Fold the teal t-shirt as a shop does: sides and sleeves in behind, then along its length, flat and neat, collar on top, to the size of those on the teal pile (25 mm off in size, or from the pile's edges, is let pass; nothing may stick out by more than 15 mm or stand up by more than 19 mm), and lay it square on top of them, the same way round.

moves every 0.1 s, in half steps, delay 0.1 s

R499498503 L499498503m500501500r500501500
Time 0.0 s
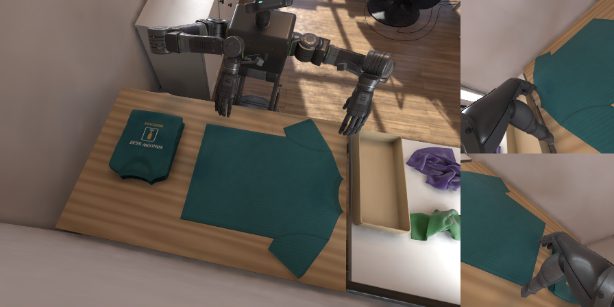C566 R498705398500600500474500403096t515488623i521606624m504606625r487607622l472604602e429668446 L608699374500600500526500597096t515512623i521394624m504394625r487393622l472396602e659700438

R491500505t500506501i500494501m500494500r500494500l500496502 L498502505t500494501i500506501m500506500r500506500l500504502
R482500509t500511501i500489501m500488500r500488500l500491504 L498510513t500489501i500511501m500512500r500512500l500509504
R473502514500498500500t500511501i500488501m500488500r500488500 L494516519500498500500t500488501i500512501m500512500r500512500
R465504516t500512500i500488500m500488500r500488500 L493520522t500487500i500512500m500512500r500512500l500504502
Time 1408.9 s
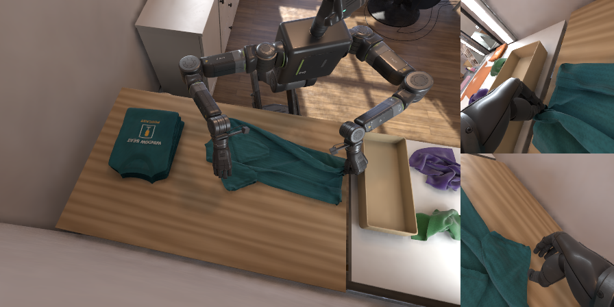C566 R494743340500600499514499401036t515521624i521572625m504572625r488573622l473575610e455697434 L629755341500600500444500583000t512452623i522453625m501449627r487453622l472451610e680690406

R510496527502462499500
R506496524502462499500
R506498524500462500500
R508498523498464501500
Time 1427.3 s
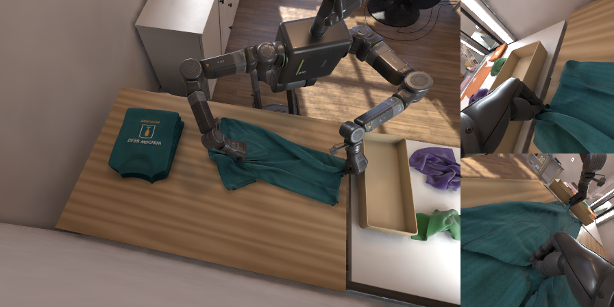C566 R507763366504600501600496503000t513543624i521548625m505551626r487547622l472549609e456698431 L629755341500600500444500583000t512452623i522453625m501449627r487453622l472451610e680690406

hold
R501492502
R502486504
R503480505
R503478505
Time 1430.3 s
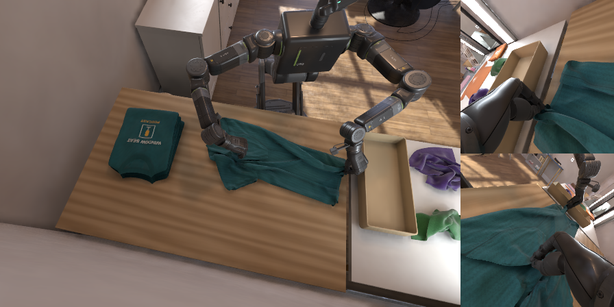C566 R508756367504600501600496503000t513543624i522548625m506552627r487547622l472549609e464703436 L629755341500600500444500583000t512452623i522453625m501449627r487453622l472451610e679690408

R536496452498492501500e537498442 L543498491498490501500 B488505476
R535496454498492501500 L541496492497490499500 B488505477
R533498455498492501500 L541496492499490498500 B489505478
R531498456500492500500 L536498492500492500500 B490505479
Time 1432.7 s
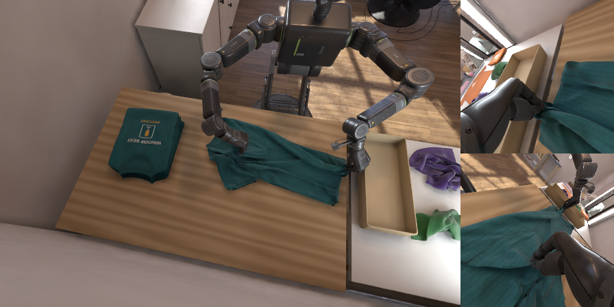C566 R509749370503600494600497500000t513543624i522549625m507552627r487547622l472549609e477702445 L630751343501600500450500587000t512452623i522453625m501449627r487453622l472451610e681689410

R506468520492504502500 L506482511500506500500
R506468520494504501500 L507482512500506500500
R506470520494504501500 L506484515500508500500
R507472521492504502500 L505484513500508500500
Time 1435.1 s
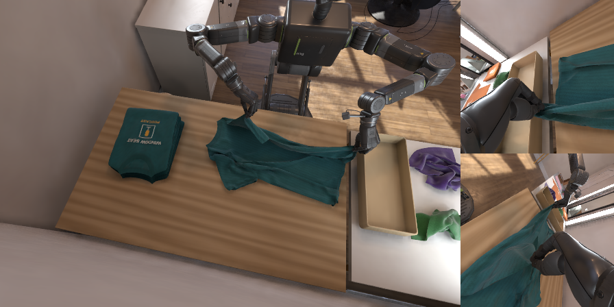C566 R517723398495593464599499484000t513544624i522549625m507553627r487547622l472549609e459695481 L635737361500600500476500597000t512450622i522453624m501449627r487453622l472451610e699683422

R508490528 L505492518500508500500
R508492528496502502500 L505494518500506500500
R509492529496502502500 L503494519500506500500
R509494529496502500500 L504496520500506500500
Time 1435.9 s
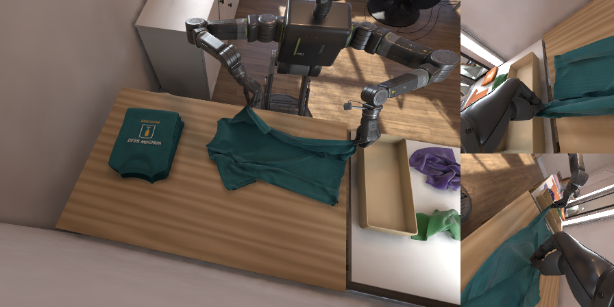C566 R520720409492591459598500480000t513544624i522549625m507553627r487547622l472549609e457695492 L637736368501600499486501599000t512450622i522453624m501449627r487453622l472451610e705683427

hold
hold
hold
hold
L499500503
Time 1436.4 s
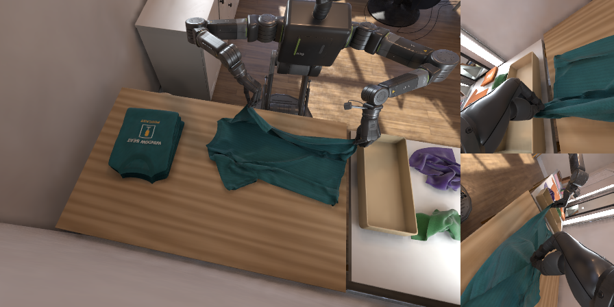C566 R520720409492591459598500480000t513544624i522549625m507553627r487547622l472549609e457695492 L637736368501600500486500599000t512450622i522453624m501449627r487453622l472451610e705683427

hold
L499498503
hold
hold
hold
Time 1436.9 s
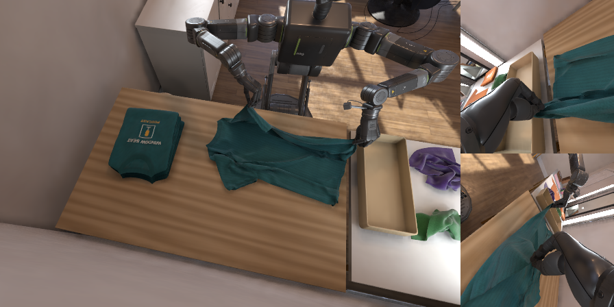C566 R520720409492591459598500480000t513544624i522549625m507553627r487547622l472549609e457695492 L636736368501600500486500599000t512450622i522453624m501449627r487453622l472451610e705683426

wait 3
R504500512502502499500 L504500507500502500500e506492506
R504500520504504498500 L506504515500504500500e510494511
R504500525506506499500 L505504518500506500500e515504512
R504500525506506499500 L505504518500506500500e512508510
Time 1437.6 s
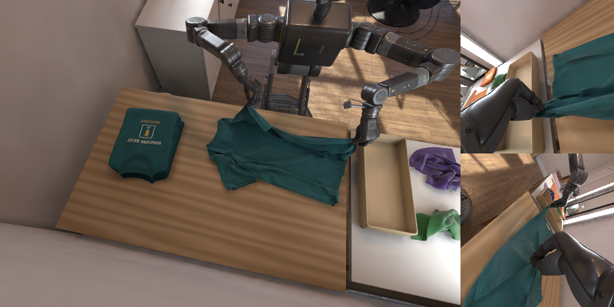C566 R520721412492592461598499478000t513544624i522549625m507553627r487547622l472549609e457695494 L637737370501600500488500599000t512450622i522453624m501449627r487453622l472451610e706682427

R506502524505506497500 L504506516500506500500e512506510
R505504522505506497500 L504508516e512504510
R505504522506504499500 L504508516501504502500
R505504522506504499500 L506508515501506502500
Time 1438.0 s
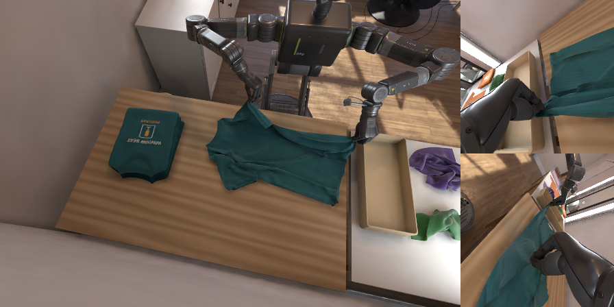C566 R521722417492594466597499474000t514544624i522549625m507553627r487547622l472549609e457695497 L637738373500600500491500600000t512450622i522453624m501449627r487453622l472451610e708683429

R505504522506506499500 L507510517500506500500
R505506522506506499500 L504510516500506500500
R504506520505506497500 L504510516500506500500
R504506520505506497500 L504510516500506500500
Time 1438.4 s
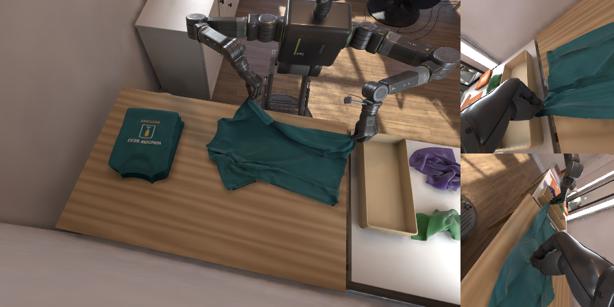C566 R522723422491595470596499471000t514544624i522549625m507553627r487547622l472549609e457695500 L638741376500600500496500600000t512450622i522453624m501449627r487453622l472451610e710685432

R504506520506506499500 L503510514500504500500
R504508520506506499500 L505512513500504500500
R504508520505506497500 L505512513500504500500
R503508519505506497500 L503512514502504499500
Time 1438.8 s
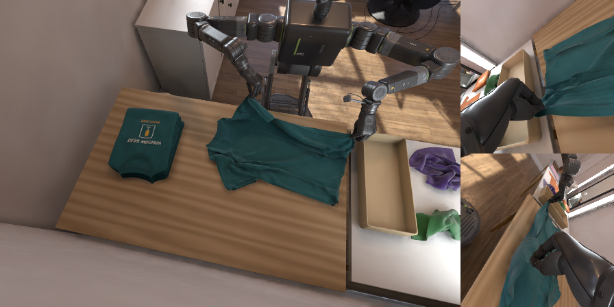C566 R523726427492597475594499466000t514544624i522549625m507553627r487547622l472549609e457695504 L639744379500600500500500600000t512450622i522453624m501449627r487453622l472451610e713687434

R505508518508506498500 L503514514
R505510518508506498500 L503516514503502501500
R503512519507506496500 L504516512503502501500
R503512519507508496500 L503516514503504501500
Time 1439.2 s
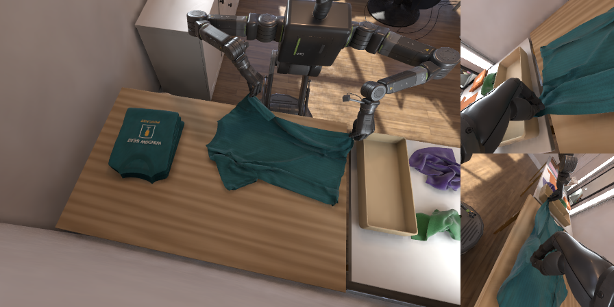C566 R523728430492598480593499462000t514544624i522549625m507553627r487547622l472549609e457696505 L640747382500600502501498600000t512450622i522453624m501449627r487453622l472451610e714688435

R505514518505508497500 L503516514
R505514518505506497500 L503518514502502499500
R503516519507506496500 L502520512502502499500
R504516516507508496500 L502520512502504499500
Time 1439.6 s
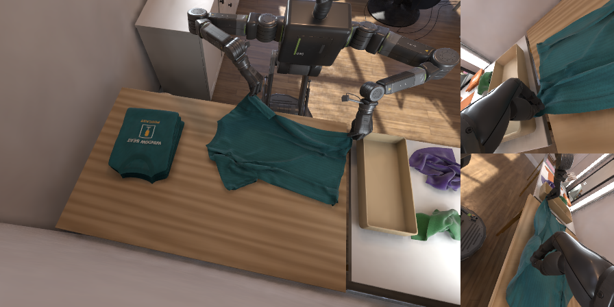C566 R524731434494599485591499458000t514544624i522549625m507553627r487547622l472549609e458696509 L640751385500600503504497600000t512450622i522453624m501449627r487453622l472451610e715690436

R504516516508508498500 L502522512
R504516516508506498500e500506509 L502522512503502501500
R503518514507506496500e502508512 L502522512503502501500e505502504
R503516514505506497500 L503520510
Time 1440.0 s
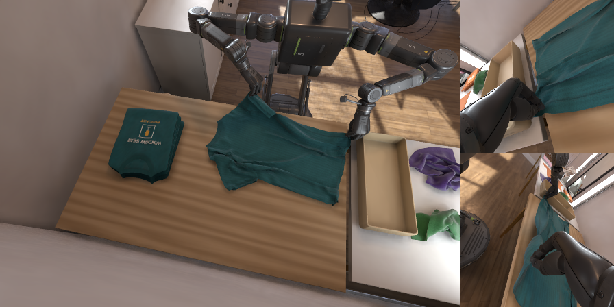C566 R525735438496599491588500453000t514544624i522549625m507553628r487547622l472549609e458696512 L640756388500600505506495600000t512450622i522453624m501449627r487453622l472451610e715692437

R501508511 L501510506500502500500
hold
hold
hold
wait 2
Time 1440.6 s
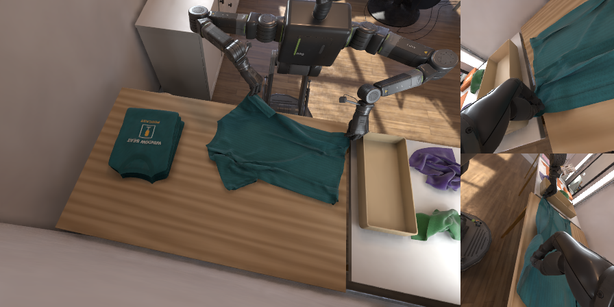C566 R525737439496600492587500451000t514544624i522549625m507553628r487547622l472549609e458697514 L641758389500600505507495600000t512450622i522453624m501449627r487453622l472451610e716692437

R499500498 L502500499
L501500497
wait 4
L501500502t507475486i497515492m504511494r500498500l500498500
L498502501t505494496i499500500m503501497r500492501l498492501
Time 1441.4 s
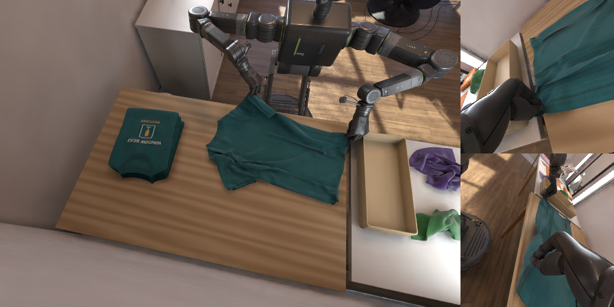C566 R525737439496600492587500451000t514544624i522549625m507553628r487547622l472549609e458697514 L641758388500600505507495600000t512450622i522453624m501449627r487453622l472451610e716692437

L496504502t503517502i500485501m501488500r499479502l498480501
Lt502526503i499481501m500487499r500484500l500481500
L496502502t502528503i500485500m501486499l501486499
L496504502t501516501i499490500m501491499r501495499l502495499
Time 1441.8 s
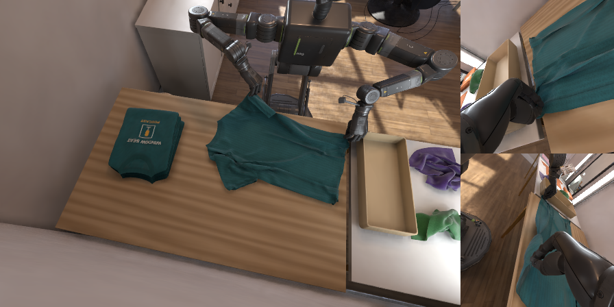C566 R525737439496600492587500451000t514544624i522549625m507553628r487547622l472549609e458697514 L640759389501600505507495600006t514462624i522442626m503439626r487436623l471435611e715693436

L496504502t500504500m500496500
L496504502t500499500m500499500
L496504502t500498500i500499500
L496504502
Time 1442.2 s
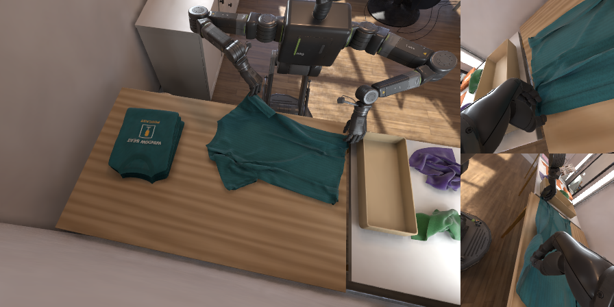C566 R525737439496600492587500451000t514544624i522549625m507553628r487547622l472549609e458697514 L639760389501600505507495600030t515476625i521432626m504431625r488432622l473429610e715693435

hold
L498502501
hold
hold
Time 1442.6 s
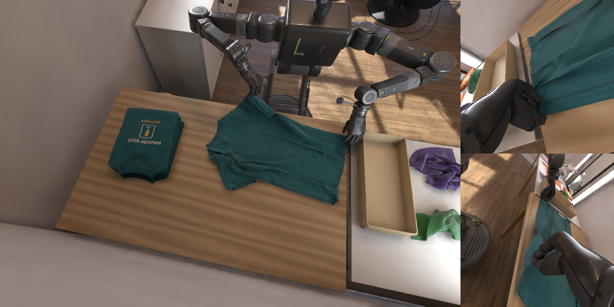C566 R525737439496600492587500451000t514544624i522549625m507553627r487547622l472549609e458697514 L638761389501600505507495600029t515475625i521432626m504431625r488431622l473429610e714694435

hold
L501484502500498500500t500501500i500499500m500499500r500499500l500499500
L501468502500494500500
L501460502500492500500
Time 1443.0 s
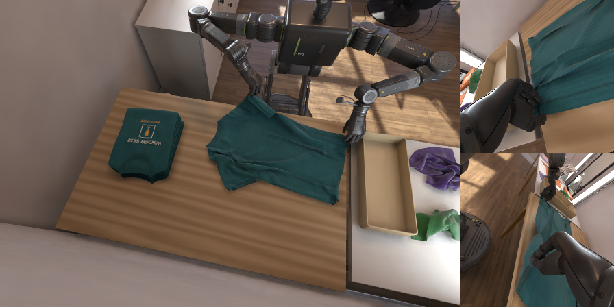C566 R525737439496600492587500451000t514544624i522549625m507553627r487547622l472549609e458697514 L638759390500600505505495600029t515475625i521432626m504431625r488431622l473429610e714693435

L502460504500490500500
L502466504500486500500
L501472502500482500500
L501476502497478499500
